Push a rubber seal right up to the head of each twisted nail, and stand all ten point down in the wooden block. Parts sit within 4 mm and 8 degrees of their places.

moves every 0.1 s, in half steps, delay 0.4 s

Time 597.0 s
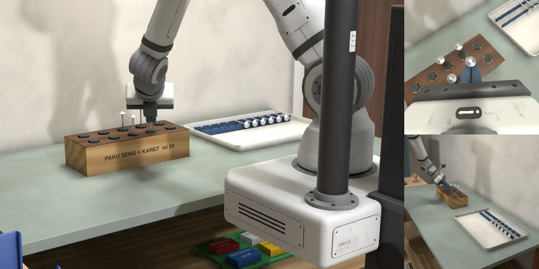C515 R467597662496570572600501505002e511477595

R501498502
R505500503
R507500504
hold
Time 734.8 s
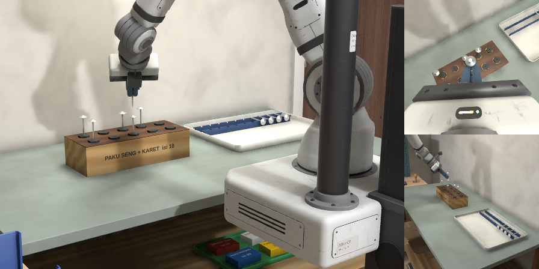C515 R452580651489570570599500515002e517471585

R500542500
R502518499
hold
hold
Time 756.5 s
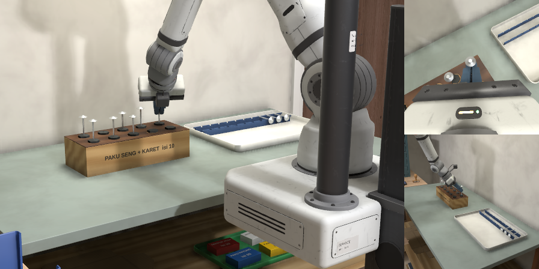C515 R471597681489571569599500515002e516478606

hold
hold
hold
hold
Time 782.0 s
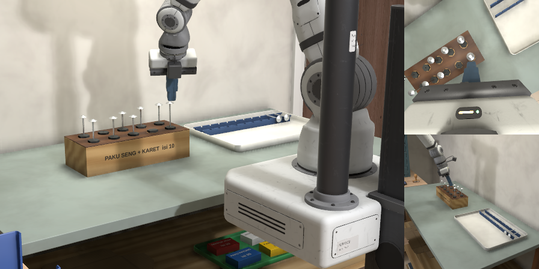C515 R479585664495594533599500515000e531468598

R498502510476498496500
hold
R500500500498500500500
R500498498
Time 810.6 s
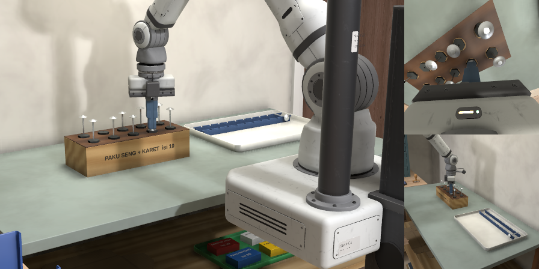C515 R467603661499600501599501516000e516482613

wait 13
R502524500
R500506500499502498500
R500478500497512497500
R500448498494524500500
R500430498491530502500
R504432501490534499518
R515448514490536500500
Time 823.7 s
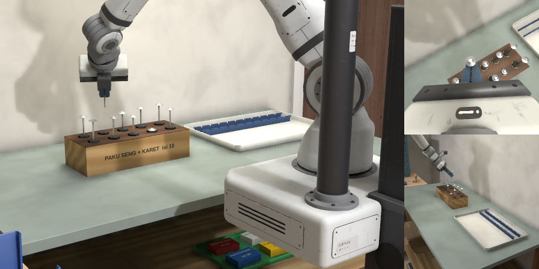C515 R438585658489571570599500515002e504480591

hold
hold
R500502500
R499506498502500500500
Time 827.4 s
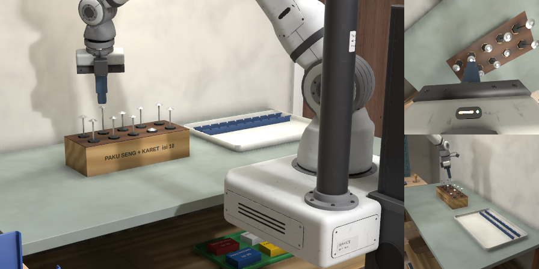C515 R437585655498599513599500515000e507483602

R500498498
hold
hold
R500504498
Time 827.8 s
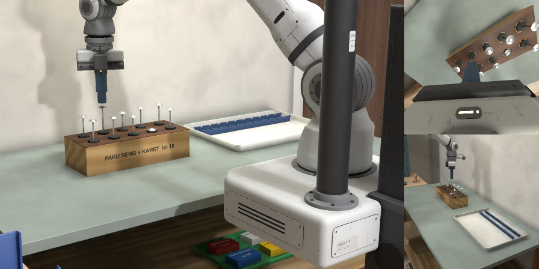C515 R437586657500600500599500515000e505487608

R501508496500500498500
R500516498
R500522500
R500526500
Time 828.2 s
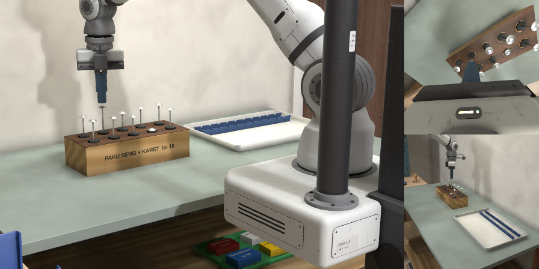C515 R437586657500600500599500515000e505487608

R500536500
R500540500
R502542500
R502544500
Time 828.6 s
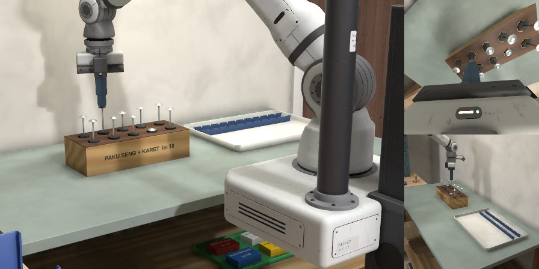C515 R437587657500600501599500515000e505487608

R502546500
R502546500
R502548500
R502548500
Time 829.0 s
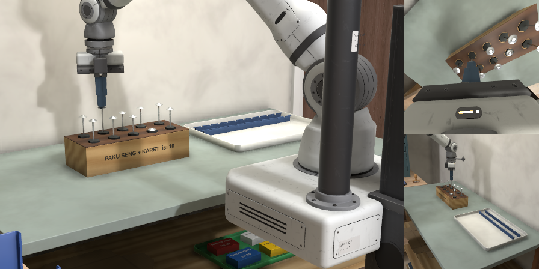C515 R437588657499600501599501515000e504488608

R502550500
R500550500
R500550500
R502550500
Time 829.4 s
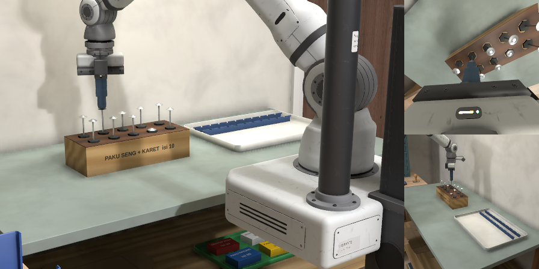C515 R437589657499600501599501515000e504488608

R502550500
R502552500
R500552500
R502552500
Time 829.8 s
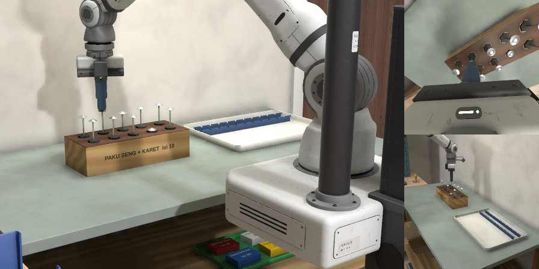C515 R437590657499600501599501515000e504489609

R502550500
R502552500
R500552500
R502552499
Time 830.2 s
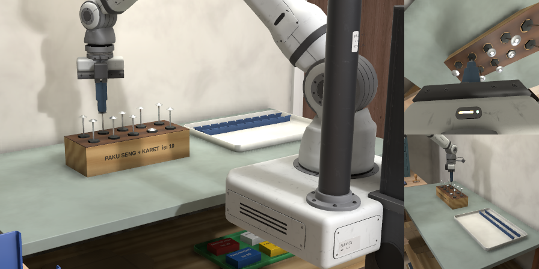C515 R437591657499600501599501515000e503489609

R502554500
R502554500
R502554500
R502552500
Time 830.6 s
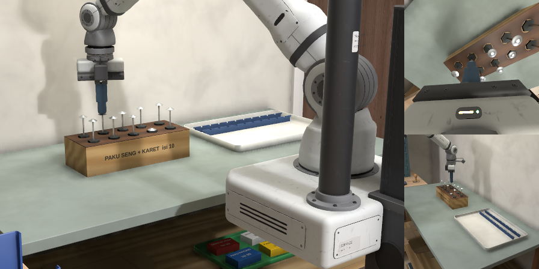C515 R437592657499600501599501515000e503490609

R502552500
R500552500
R500552500
R502552500
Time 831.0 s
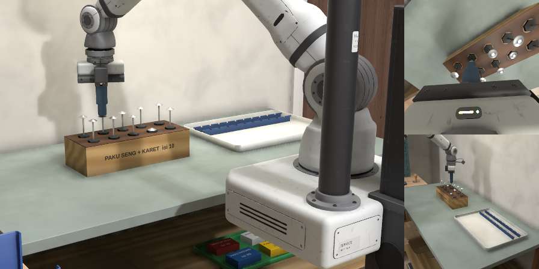C515 R437594657499600501599501515000e503490609

R502554500
R502554500
R502554500
R502554500
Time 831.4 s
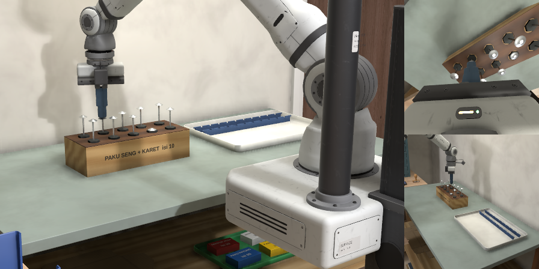C515 R437595657499600501599501515000e502491609

R502552500
R500552500
R500552500
R502552500
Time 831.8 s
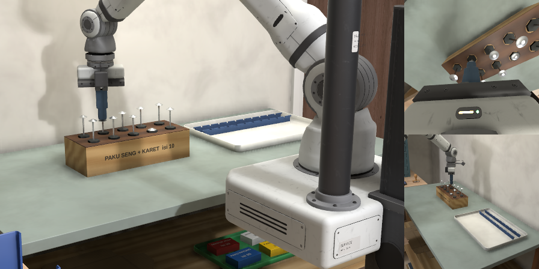C515 R437596657499600501599501515000e502491610

R502552500
R502552500
R500552500
R500552500
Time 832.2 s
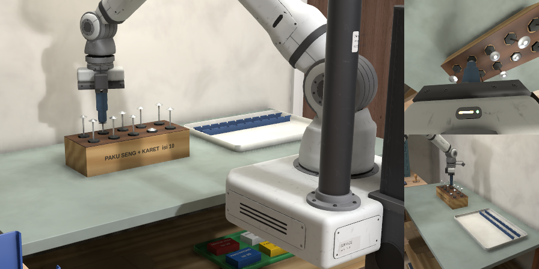C515 R437598657499600501599500515000e501492610

R502552500
R502550500
R502550500
R500552500
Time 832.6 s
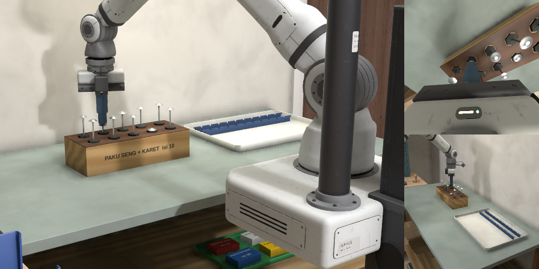C515 R437599657499600501599500515000e501492610

R500552500
R502552500
R502552500
R502550500
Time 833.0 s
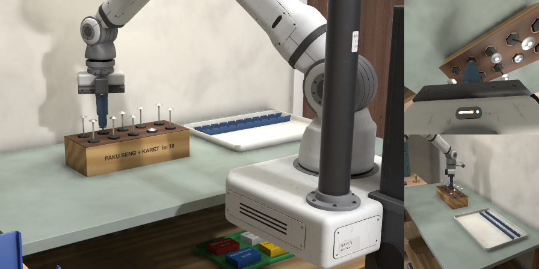C515 R437600657499600501599500515000e501493611

R500550500
R500550500
R502550500
R502550500
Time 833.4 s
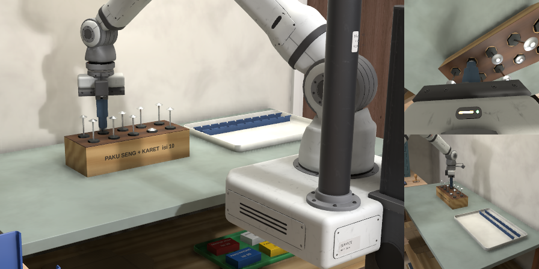C515 R437602657499600501599500515000e500493611

R502550500
hold
hold
hold
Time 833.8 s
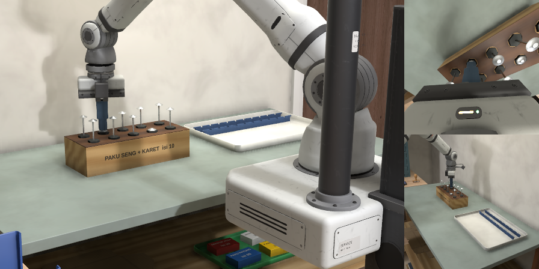C515 R437603657499600501599500515000e500494611

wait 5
R500548500
hold
hold
hold
R502530500
R500508500
R500468500
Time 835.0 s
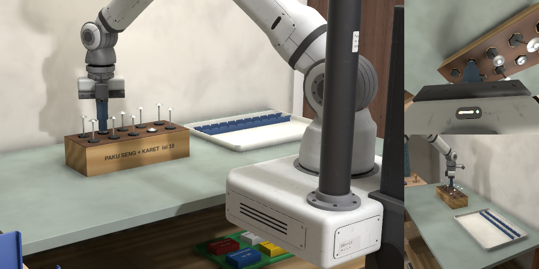C515 R437603657499600501599500515000e500494611

R497426497
R472420479
R448450462
R445492464
R461516474
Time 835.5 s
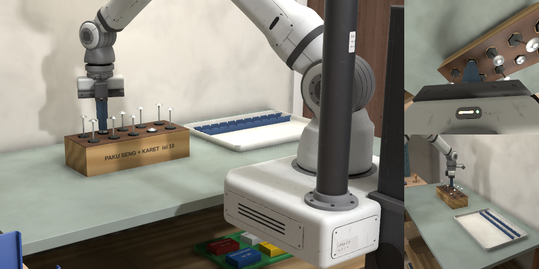C515 R437598657501600500599499515000e502491609

R483526485
R493526494
R500532500
R500542500
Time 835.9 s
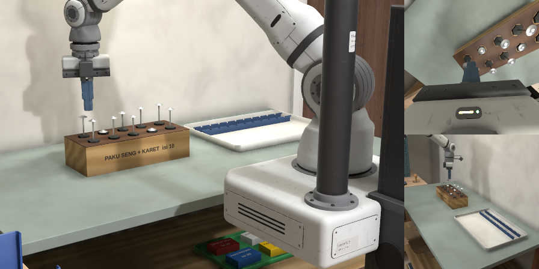C515 R428590650501600500599499515000e498492606

R500546500
R500548500
R502550500
R502552500
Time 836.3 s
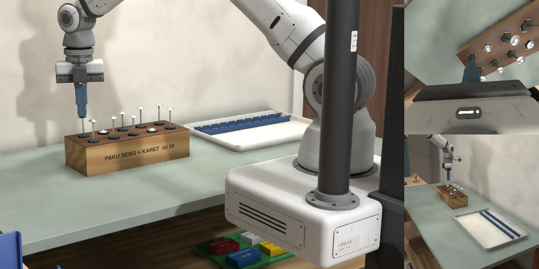C515 R426592649500600501599500515000e497493606

R502552500
R500554500
R500554500
R502556500
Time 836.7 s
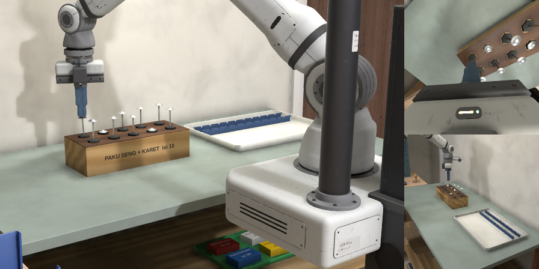C515 R426592649499600501599500515000e497493606

R502558500
R502558500
R500560500
R500560500
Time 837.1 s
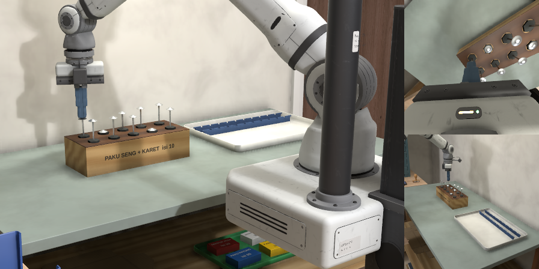C515 R426593649499600501599500515000e497494606

R502558500
R502560500
R502562500
R500560500
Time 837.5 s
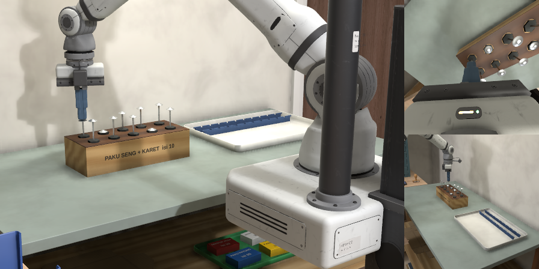C515 R426594649499600501599501515000e496494606

R500560500
R500558500
R502558500
R502560500
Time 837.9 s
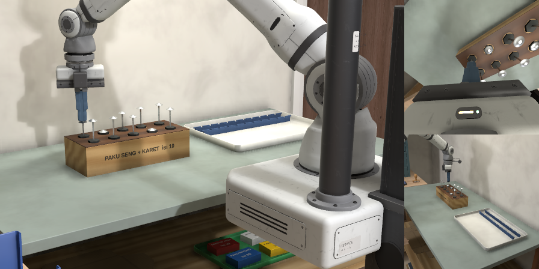C515 R426596649499600501599500515000e496495606

R500560500
R500558500
R500558500
R500558500
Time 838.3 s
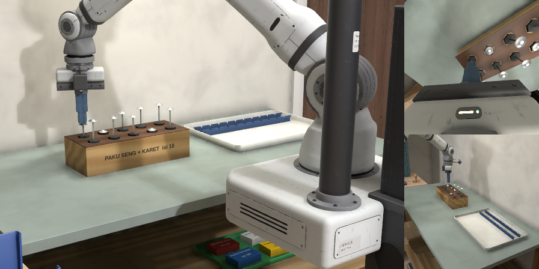C515 R426597649499600501599500515000e496495607

R500558500
R500556500
R500558500
R500556500
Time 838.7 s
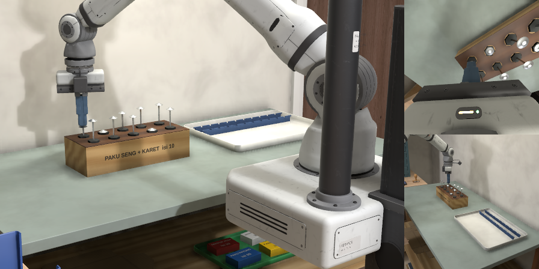C515 R426598649499600501599500515000e495496607

R500556500
R500554500
R500554500
R500554500
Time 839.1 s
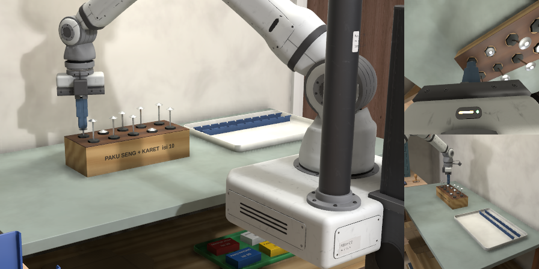C515 R426600649500600501599500515000e495497607

R500552500
R500552500
R500552500
R500552500
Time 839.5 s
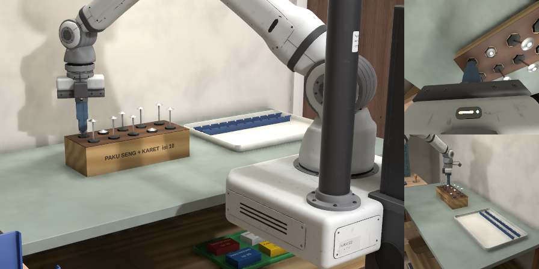C515 R426601649500600501599500515000e494497607

R500552500
R500552500
hold
R500552500
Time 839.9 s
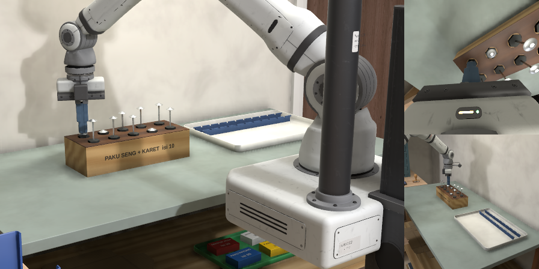C515 R426603649500600501599500515000e494498608

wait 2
R500540500
R500526500
R500496500
R500462498
R503428495
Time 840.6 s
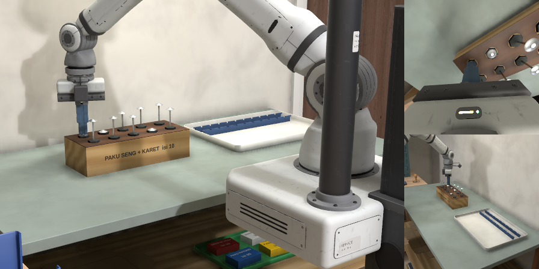C515 R426603649500600501599500515000e494498608

R512418484
R528450464
R538486446
R535508451
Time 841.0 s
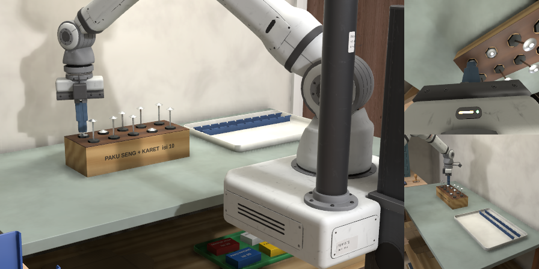C515 R426598649501600500599499515000e497494606

R522518469
R509524488
R503526497
R500530500
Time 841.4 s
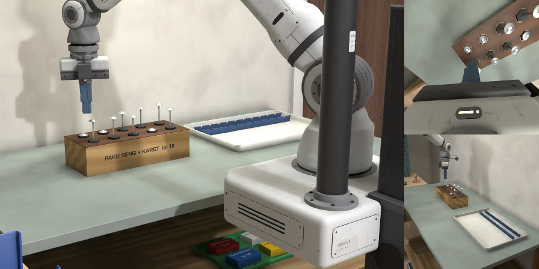C515 R432589640500600500599500515000e503485600

R500540500
R500544500
R502546500
R502546500
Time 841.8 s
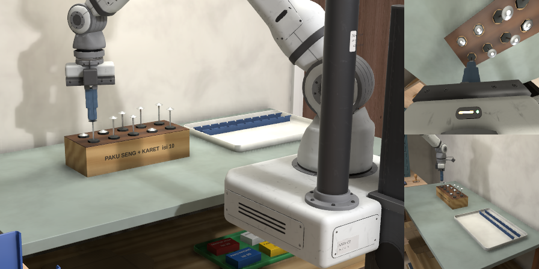C515 R434591638500600501599500515000e503484599

R502548500
R502548500
R502548500
R500548500
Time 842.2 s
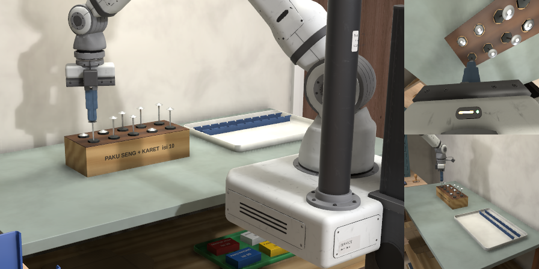C515 R434592638499600501599501515000e503485599

R502548500
R502548500
R502550500
R500550500
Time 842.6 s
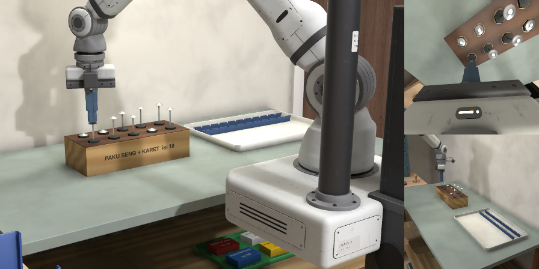C515 R434593638499600501599501515000e502485600

R500550500
R502550500
R502550500
R502550500
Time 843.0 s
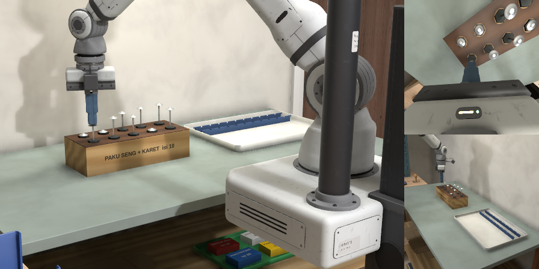C515 R434594638499600501599501515000e502486600

R502550500
R502548500
R502548500
R500548500
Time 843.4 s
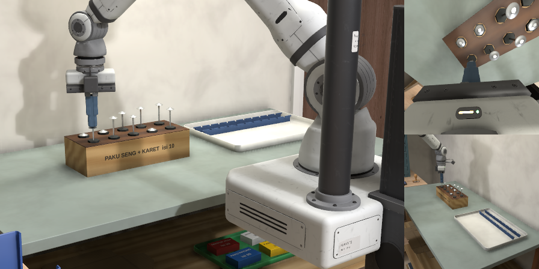C515 R434596638499600501599501515000e501486600

R500550500
R502550500
R502550500
R502548500
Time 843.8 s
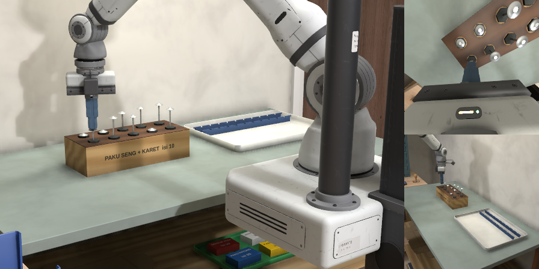C515 R434597638499600501599501515000e501487600

R500548500
R500548500
R502550500
R502550500
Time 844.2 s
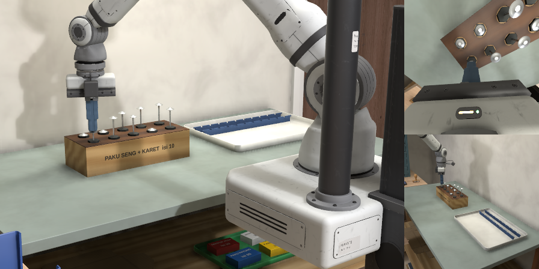C515 R434598638499600501599501515000e500487601

R500550500
R500550500
R502548500
R502548500
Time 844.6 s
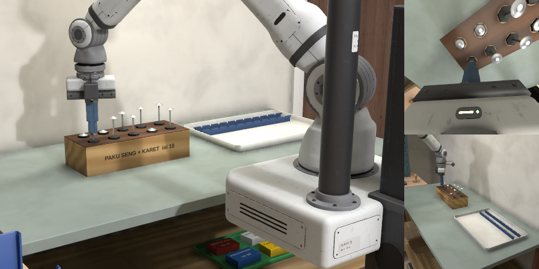C515 R434600638499600501599501515000e500488601

R500550500
R500550500
R500548500
R502548500
